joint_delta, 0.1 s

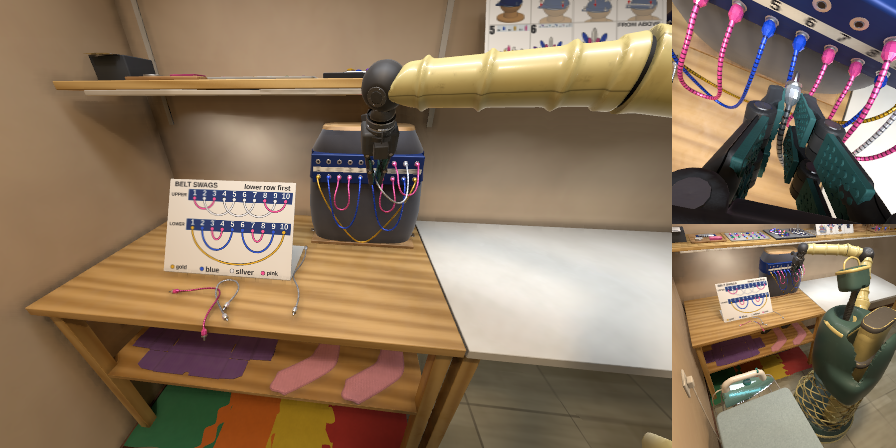R joints 148 41 55 105 -76 -78 63, 741 -219 1112, 46 -14 -87, -17 -98 7, 12. Torso joints 413. Head -9 28. Camera 140 -15 1290, 87 -14 -47, -16 -99 0

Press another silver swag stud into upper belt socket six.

R487486497458509504540488
